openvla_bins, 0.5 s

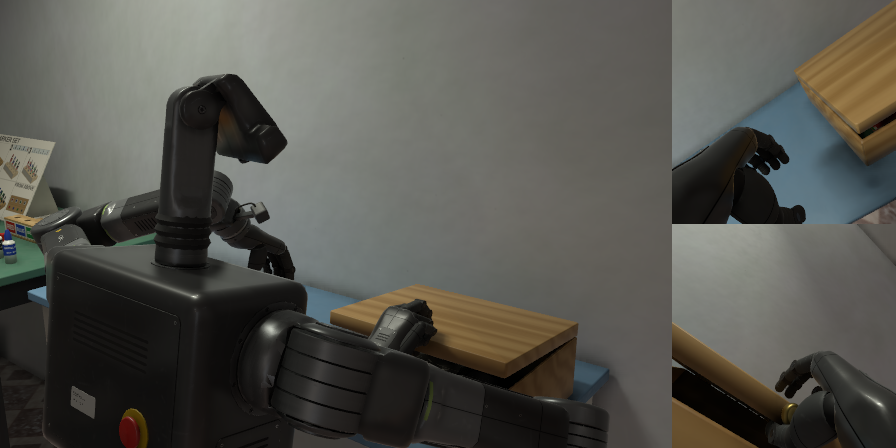R 133 182 1151, 59 21 78, 25 -97 8, 35, tips 15 22 124, 24 72 125, 6 72 125, -10 40 66, -22 39 59. L -117 125 1295, 9 98 18, -64 20 -74, 52, tips 15 -13 124, 21 -80 126, 4 -81 126, -13 -81 122, -27 -82 109. Base. Camera 615, -1 -97 -25

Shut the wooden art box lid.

124 128 125 132 129 125 88 128 128 128 128 128 128 128 128 128 128 128 128 128 128 128 128 128 128 128 128 128 139 128 128 128 128 128 128 128 128 128 128 128 128 128 128 128 128 128 128
